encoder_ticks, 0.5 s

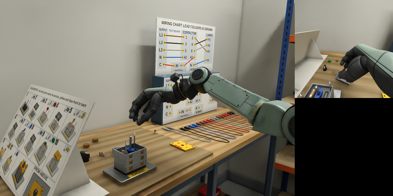R joints -10 -8 115 36 -58 2, 513 233 167, 4 61 -79, 96 20 20, 20, tips 20 37 148, 30 76 150, 8 76 150, -13 48 77. Torso joints 796. Base. Camera -262 517 399, 91 -37 -19, -38 -93 2
1937,1953,3354,2455,1388,2069,20,20,37,148,30,76,150,8,76,150,-13,48,77,796,0,0,2048

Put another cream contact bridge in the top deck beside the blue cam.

1947,1965,3364,2596,1215,1907,18,19,38,148,31,77,150,8,74,149,-13,48,77,796,0,0,2048
